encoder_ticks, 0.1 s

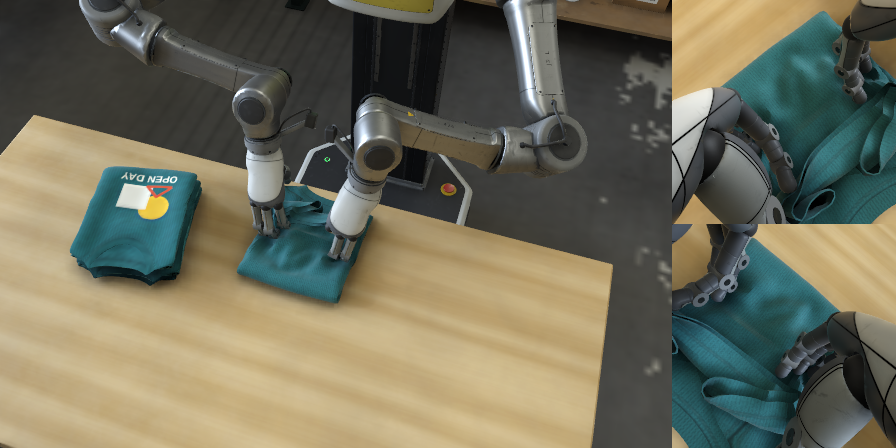R joints 66 47 -80 121 52 -72 86, 551 -60 840, -32 6 -95, 94 16 -30, 84, tips 10 -5 134, 25 87 136, 7 105 135, -11 107 131. L joints 46 33 -48 114 53 -97 66, 560 66 849, -44 -8 -89, -89 16 42, 60, tips 10 4 133, 21 -39 116, 6 -105 135, -11 -108 131. Torso joints 689. Base. Camera 1320 298 1908, -57 -19 -80, -31 95 0
2800,2582,1133,3424,2642,1226,3025,84,10,-5,134,25,87,136,7,105,135,-11,107,131,2574,2427,1501,3344,2653,947,2796,60,10,4,133,21,-39,116,6,-105,135,-11,-108,131,689,0,0,2048

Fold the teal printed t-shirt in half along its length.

2784,2581,1119,3444,2566,1217,3050,86,9,-4,134,25,87,136,7,108,135,-11,107,131,2574,2426,1501,3342,2654,947,2795,62,10,5,133,21,-39,117,6,-107,135,-12,-107,131,688,0,0,2048
